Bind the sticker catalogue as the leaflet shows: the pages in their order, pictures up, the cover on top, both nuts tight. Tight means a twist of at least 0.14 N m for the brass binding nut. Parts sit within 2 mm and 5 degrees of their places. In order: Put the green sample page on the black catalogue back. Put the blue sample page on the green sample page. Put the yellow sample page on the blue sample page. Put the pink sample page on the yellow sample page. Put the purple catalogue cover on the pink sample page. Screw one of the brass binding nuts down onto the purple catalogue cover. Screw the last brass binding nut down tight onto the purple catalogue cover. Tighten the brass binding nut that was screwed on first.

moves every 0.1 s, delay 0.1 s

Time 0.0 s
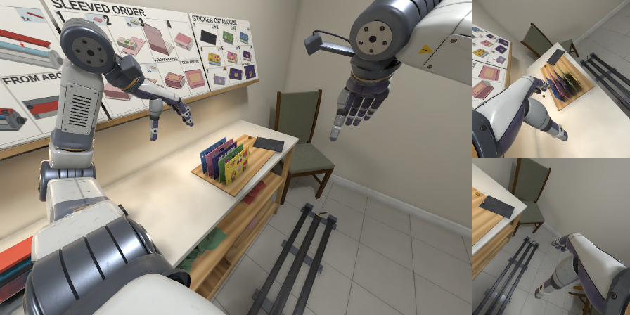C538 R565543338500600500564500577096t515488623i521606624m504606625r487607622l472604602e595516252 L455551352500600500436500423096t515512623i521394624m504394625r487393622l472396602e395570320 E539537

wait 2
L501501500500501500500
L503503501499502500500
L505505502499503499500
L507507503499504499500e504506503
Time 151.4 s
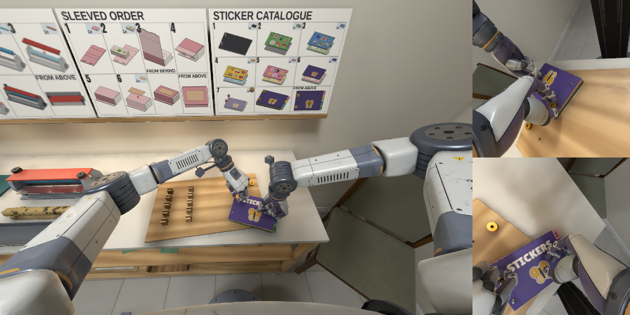C546 R526643319444583491581556514013t515533624i524561625m506561625r490540566l479539559e605554306 L501644335503600497430504571010t517465624i524441624m506438625r490457556l478458551e421590305 E497545

Ri501505501 L503500501500557500500i499505498
L503500500499556501500t497484494i499504499m500509496e558484510
Rm501509503 L503500500499549501500
L503500499499539501500
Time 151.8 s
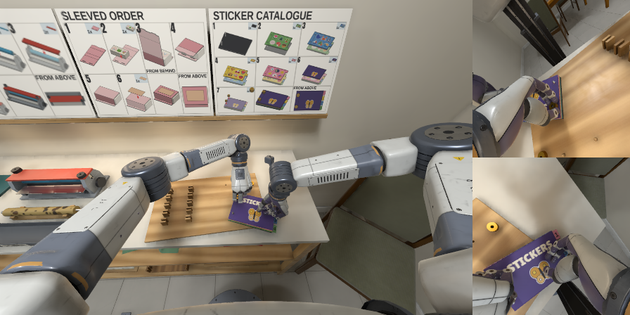C546 R526643319444583491581556514013t515533624i524561625m506561625r490540566l479539559e605554306 L502644335500600496501504600010t516465624i524442624m505438625r490457556l478458551e443583312 E497545

Rm501509503 L503499499499523501500
hold
Ri500504502
L502500499500501500500t496485495m500509497
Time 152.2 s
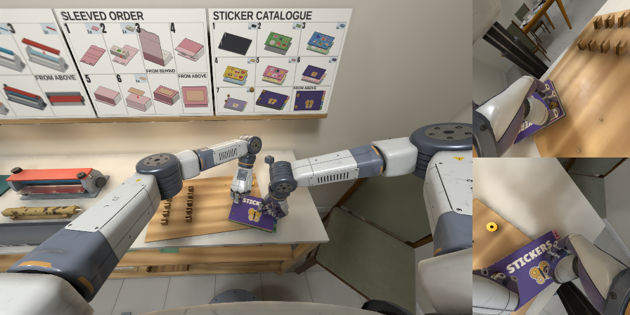C546 R526643319444583491581556514013t515533624i524561625m506561625r490540566l479539559e605554306 L502644335499600496528504596010t516465624i524441625m506438625r490457556l478458551e453580312 E497545

hold
Lt495485494
Ri501505501 L502500499t497491497i499502499m500505498
L502500499499498500500t500499500i500501500m500500499
L502500499499497500500t500502500i500498500m500498500
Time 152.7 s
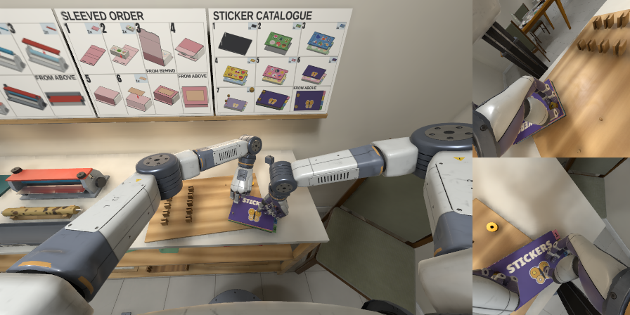C546 R526643319444583491581556514013t515533624i523560626m506561626r490540566l479539559e605554306 L502644335499600496528504596011t516466624i524441625m506438625r490457556l478458551e452580312 E497545

L502500499500496500500t500504500i500496500m500496500
L502500500500494500500t499505500i500494500m500494500r500501502l500501501
Ri501505501 L501498501500489500500t499506500i500493500m500497500r500502504l500502504e492497502
L500497501500479501500t499504500i500495501r500504505l501503504e482494502
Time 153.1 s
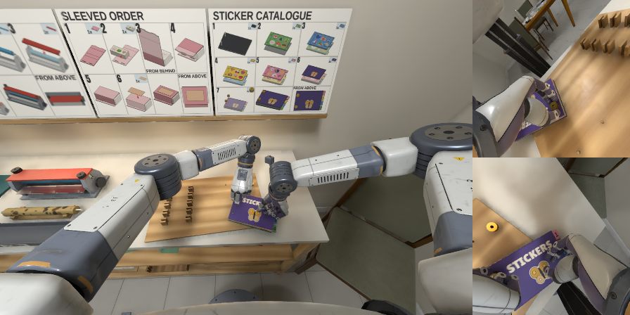C546 R526643319444583491581556514013t515533624i524561626m506561626r490540566l479539559e605554306 L502644335499600496522504597019t516470624i524437625m506434625r490457556l478458551e451581312 E497545

L499498501500464501500t499502500r500502506l501502505e468499501
L498501501500453500500m501500500r500500504l500500503
L498501500500449499500r500499503l500500503
L499500500500449499500r500500502
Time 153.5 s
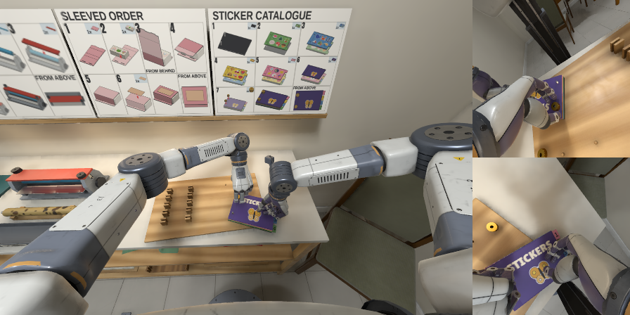C546 R526643319444582491581557514013t515533624i524561625m506560626r490540566l479539559e605554306 L502643335500600497476503597026t515474624i524432626m506433625r490460563l479461556e439581312 E497545

L499500500500448500500r500500502l500500502
Ri501506501 L499501500500448500500l501500502
L499501500500447499500r500500502e451504480
Rm501509502 L500501500500450499500
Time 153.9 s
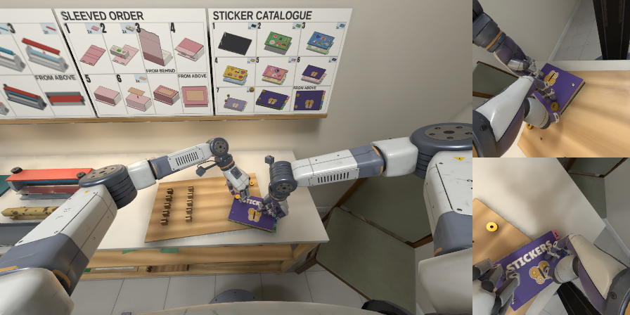C546 R526643319444583491581557514013t515533624i524561625m506560626r490540566l479539559e605554306 L502643335501600498422503562026t515474624i524432626m507433625r490460565l478461559e417586306 E497545

L500500500500453499500
L501500499501455499500e476511481
L502501499501457499500e487532474
Ri500505502 L502501499500456499500e500548469
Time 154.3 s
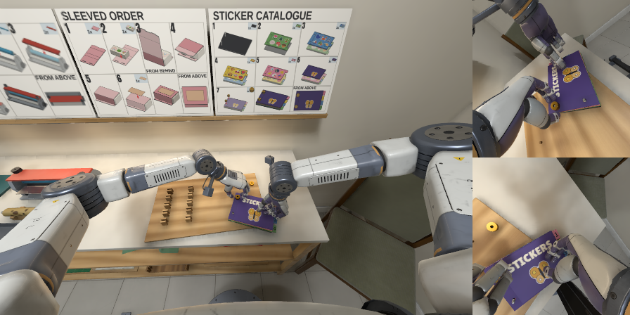C546 R526643319444582491581557514013t515533624i524561625m506560625r490540566l479539559e605554306 L501643335503600500401503489026t515474624i524432626m507433625r490460566l479461560e403587299 E497545

L500501501500453500500e509545473
L500501502501450501500
L501501502501458501500
Ri501505501m500509503 L501503502501470500500
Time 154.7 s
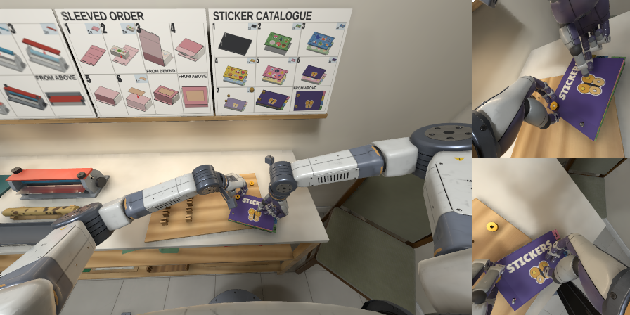C546 R526643319444582491581557514013t515533624i523561626m506561625r490540566l479539559e605554306 L502643334503600502429503430026t515474624i524432626m507433625r490460566l479461560e406604288 E497545

L500504502501484501500
L500502501
hold
hold
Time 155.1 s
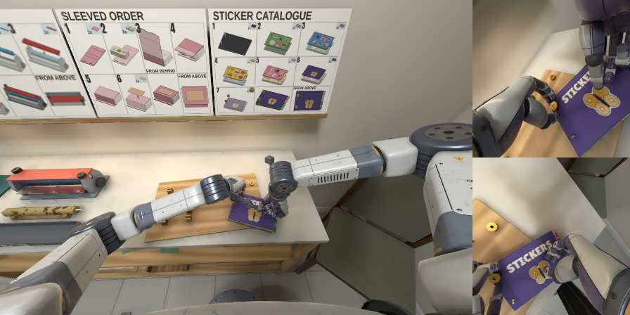C546 R526643319444582491581557514013t515533624i523561625m506561625r490540566l479539559e605555306 L502643335502600504452504412026t515474624i524432626m507433625r490460566l479461560e411610286 E497545

L501502501500498500500t500498500i500503500m500502500
L501502501500496500500t500495500i500506500m500505500
Li500506500
Lt500496500i500506500m500505500
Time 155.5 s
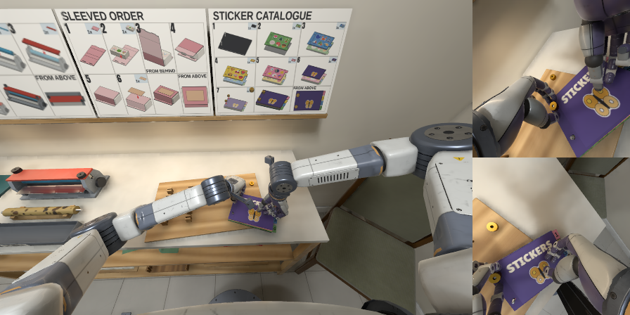C546 R526643319444583491581556514013t515533624i523561625m506560625r490540566l479539559e605554306 L502644334502600504454504411022t515472624i524435626m507435625r490460566l479461560e412611286 E497545

L500501501499502500500t500496500m500504500
Ri502505501 L500501501499505500500t499500500m500501500
L500501501500509500500t501489497i498506498m499505498r500500498l500500499
L500501500500515500500t502480492i498511495m499509495r500500497l500500497
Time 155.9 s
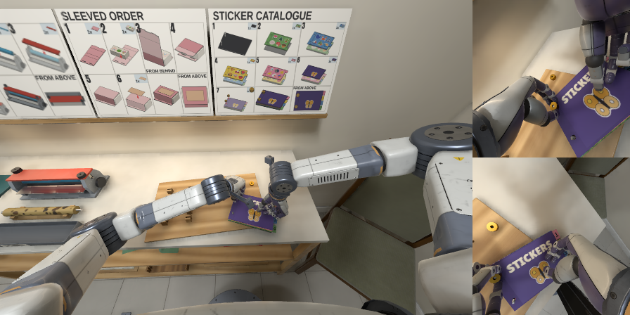C546 R526643319444582491581557514013t515533624i524561625m506560625r490540566l479539559e605554306 L502644335502600503452504412015t515469625i524440626m507438626r490460566l479461560e411610286 E497545

L500501501500527500500t502479492m499510495
L500501501499539500500t501488496i499506497m500506497r500500497l501500497
L499501501499544500500r500500497l501499497
Rm501510503 L499500501499544499500t500486495i498507498m500507497
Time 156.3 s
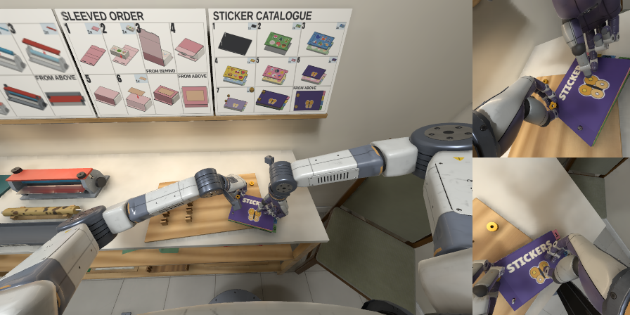C546 R526643319444583491581556514013t515533624i524561625m506561625r490540566l479539559e605554306 L502644335502600502423503436011t516466623i524441625m505439624r491460563l479461557e405603289 E497545

L500500502500544499500t500483494i498509497m500509497r499500497l500500498
Ri500505501 L500500502500545499500t500480492i498511496m500510496r499500497l500500498
Ri500505502m500510504 L500500502499546500500l500500498
L501500502499546500500t498481493m500509496r500499497l500499498
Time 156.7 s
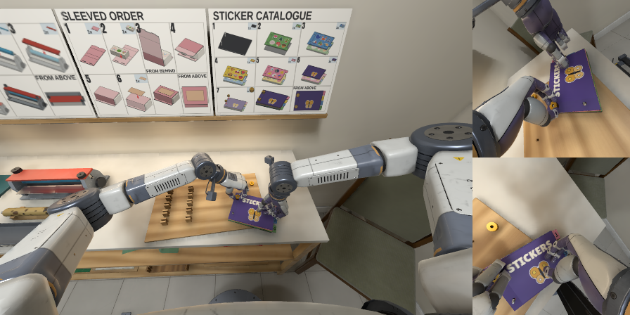C546 R526643319444583491581556514013t515533624i524561625m506561625r490540566l479539559e605554306 L502644335503600501400503494011t517466623i524441625m505440625r490460560l479460554e405594296 E497545

L501500501499545500500t498482493
L501500501500545500500
L501500501500546500500t497483494i498510497m500508497r500499499l500499499
L501500501499545500500t496484494i498509497m501507497
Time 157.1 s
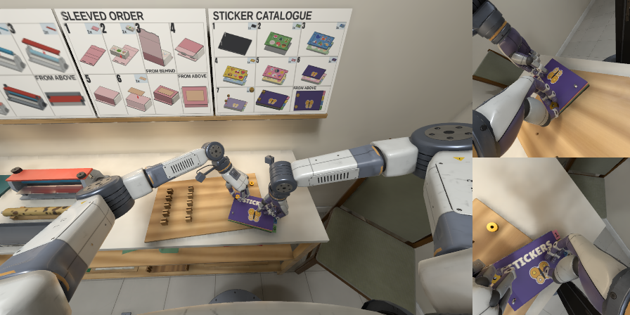C546 R526643319444583491581556514013t515533624i523560626m506561626r490540566l479539559e605554306 L502644335503600498417504556010t518466623i524441625m505440624r490459557l479459552e419591304 E497545

Ri501506501m501510502 L501500501499538500500t495484494r500499499
L501500501500529500500t494485495m501506497r500499499
L501500501500518501500t493486495i498505498
Li499504499r499499499
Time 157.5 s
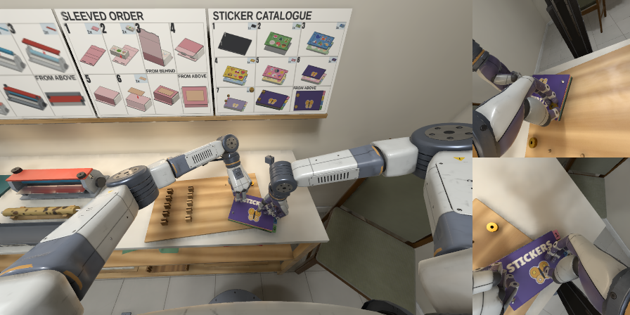C546 R526643319444582491581557514013t515533624i524561626m506561626r490540566l479539559e605554306 L502644335502600496458505591009t519466623i524444624m506440625r490458556l478458551e434588309 E497545

Lt492487495i499503499
L501500501501500500500
hold
Rm501509502 Lt491488495
